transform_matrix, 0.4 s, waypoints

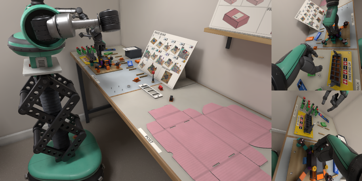R 362 133 96, 2 0 -100, 42 91 1, 0, tips 13 43 121, 24 55 124, 6 56 124, -10 40 61, -21 39 56. L 384 353 185, 0 0 -100, -64 77 0, 21, tips 15 -22 125, 16 -72 125, 6 -44 75, -10 -40 66, -21 -39 60. Base. Camera 2 -1163 494, 40 79 -47, 89 -46 -1
right matrix: -0.909 0.415 0.017 0.362 0.415 0.910 0.002 0.133 -0.015 0.009 -1.000 0.096; gripper: 0.000; thumb: 0.013 0.043 0.121; index: 0.024 0.055 0.124; middle: 0.006 0.056 0.124; ring: -0.010 0.040 0.061; little: -0.021 0.039 0.056
left matrix: -0.772 -0.635 0.005 0.384 -0.635 0.772 -0.002 0.353 -0.002 -0.005 -1.000 0.185; gripper: 0.021; thumb: 0.015 -0.022 0.125; index: 0.016 -0.072 0.125; middle: 0.006 -0.044 0.075; ring: -0.010 -0.040 0.066; little: -0.021 -0.039 0.060
base: 0.000 0.000 0.000

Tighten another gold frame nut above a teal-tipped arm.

right matrix: -0.910 0.414 0.011 0.361 0.414 0.910 0.001 0.133 -0.010 0.005 -1.000 0.093; gripper: 0.025; thumb: 0.015 0.025 0.124; index: 0.024 0.066 0.125; middle: 0.006 0.065 0.125; ring: -0.010 0.040 0.066; little: -0.021 0.039 0.058
left matrix: -0.772 -0.635 0.005 0.384 -0.635 0.772 -0.003 0.354 -0.002 -0.005 -1.000 0.185; thumb: 0.016 -0.022 0.125; index: 0.015 -0.071 0.125; middle: 0.005 -0.044 0.075; ring: -0.010 -0.040 0.067
